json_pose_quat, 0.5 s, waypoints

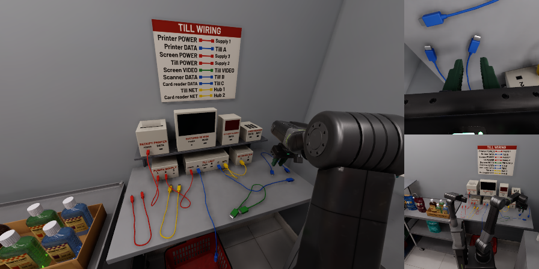R 516 388 995, 14 27 -95, -88 47 0, 27. Base. Head 60 24. Camera -122 81 1426, 46 79 -41, 86 -51 0
{"arm": {"position": [0.516, 0.388, 0.995], "rotation": [0.134, -0.508, 0.847, 0.081], "gripper": 0.027}, "base": [0.000, 0.000, 0.000], "head": [1.041, 0.419]}

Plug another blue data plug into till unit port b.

{"arm": {"position": [0.508, 0.390, 0.991], "rotation": [0.122, -0.330, 0.935, 0.044]}, "head": [1.038, 0.420]}
